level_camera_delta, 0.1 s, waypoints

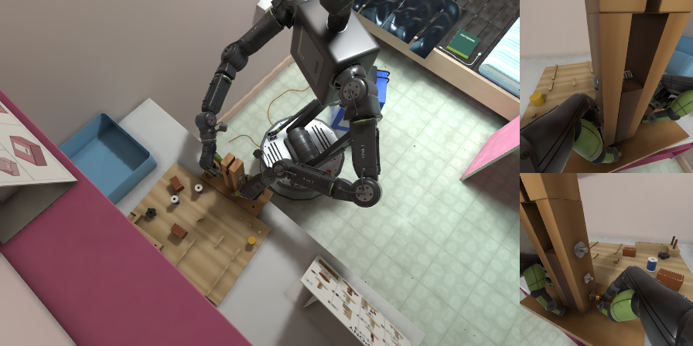R -138 1215 461, 52 74 -42, -50 -13 -85, 0, tips 18 38 125, 17 52 126, 6 44 65, -10 42 57, -22 42 52. L -72 1220 417, -47 82 33, 58 0 82, 43, tips 15 -7 124, 15 -86 125, 7 -43 75, -10 -40 66, -21 -39 59. Base. Camera 1261, 1 93 36, 100 -1 0

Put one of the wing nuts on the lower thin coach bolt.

R503500498500499499500t501507498i502491497m500500501r500500500l500500500 L500501500501500500500t500501500i500500500m500500500r500500499l500500500 B500500500
